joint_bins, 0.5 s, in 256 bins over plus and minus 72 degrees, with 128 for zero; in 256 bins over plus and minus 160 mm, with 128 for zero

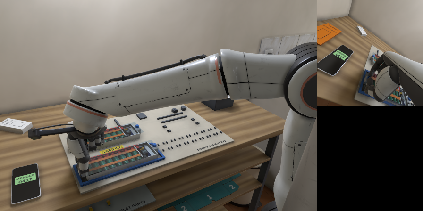R joints -62 3 108 -54 60 57, 398 445 862, 0 0 -100, 99 15 0, 0, tips 23 53 154, 26 80 157, 9 64 89, -14 61 80, -31 59 72. Torso joints 294. Base. Camera -213 385 1360, 86 -23 -45, -24 -97 4

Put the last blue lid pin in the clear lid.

128 127 126 129 130 125 8 127 122 130 126 136 130 128 127 131 128 128 130 128 128 130 128 128 128 128
